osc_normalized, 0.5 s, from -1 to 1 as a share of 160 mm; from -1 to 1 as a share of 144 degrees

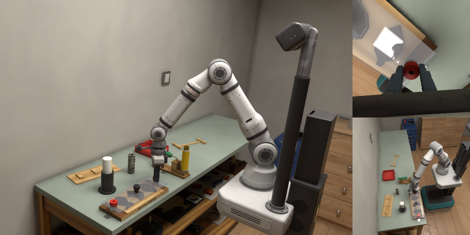R 457 238 859, -1 0 -100, 69 -72 0, 29. Base. Camera -323 1311 1564, 52 -80 -29, -82 -56 8

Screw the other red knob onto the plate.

[0.000, 0.000, 0.000, 0.000, 0.000, 0.000, 0.28, 0.000, 0.000, 0.000]
